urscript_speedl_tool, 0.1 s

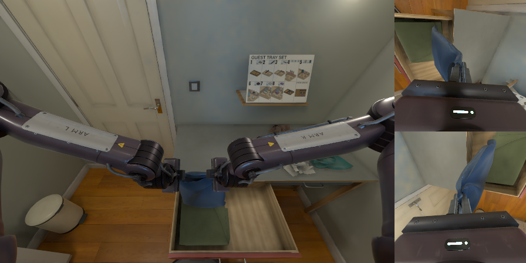R 63 510 282, -18 86 48, 1 49 -87, 6. L -74 511 281, 17 86 49, -1 -49 87, 4. Base. Head 0 43. Camera 1646, 0 68 73, 100 0 0

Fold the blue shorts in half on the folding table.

speedl(in_tool([-0.002, 0.072, 0.015, -0.13, 0.00, 0.02]), a=5) # right
rq_move(239) # right
speedl(in_tool([0.000, -0.080, 0.013, 0.14, -0.01, -0.04]), a=5) # left
rq_move(242) # left
set_base([0.000, 0.000, 0.00])
set_head([0.00, 0.00])
